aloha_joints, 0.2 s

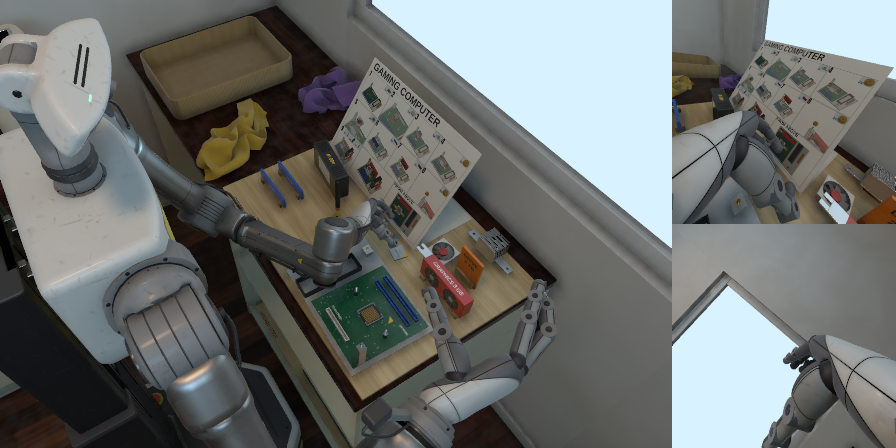R joints 3 38 65 129 -90 67 -112, 393 -428 588, 62 78 6, 76 -62 20, 104, tips 9 -10 133, 25 112 135, 7 113 135, -11 113 131. L joints 24 3 -57 91 -34 -92 141, 615 -25 110, 66 -32 -68, -43 -90 1, 30, tips 14 -18 123, 17 -83 124, 7 -47 81, -11 -44 71. Torso joints 815. Base. Camera 81 -602 1133, 33 51 -79, 84 -53 0
[0.427, 0.058, -0.993, 1.588, -0.597, -1.599, 2.455, 0.29, 0.014, -0.018, 0.123, 0.017, -0.083, 0.124, 0.007, -0.047, 0.081, -0.011, -0.044, 0.071, 0.051, 0.659, 1.141, 2.258, -1.575, 1.172, -1.953, 1.00, 0.009, -0.010, 0.133, 0.025, 0.112, 0.135, 0.007, 0.113, 0.135, -0.011, 0.113, 0.131, 0.815, 0.000, 0.000, 0.000]

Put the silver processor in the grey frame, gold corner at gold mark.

[0.438, -0.015, -0.995, 1.412, -0.579, -1.614, 2.507, 0.30, 0.014, -0.018, 0.123, 0.017, -0.083, 0.124, 0.007, -0.047, 0.081, -0.011, -0.044, 0.071, 0.051, 0.657, 1.141, 2.259, -1.574, 1.172, -1.954, 1.00, 0.009, -0.010, 0.133, 0.025, 0.112, 0.135, 0.007, 0.113, 0.135, -0.011, 0.113, 0.131, 0.815, 0.000, 0.000, 0.000]
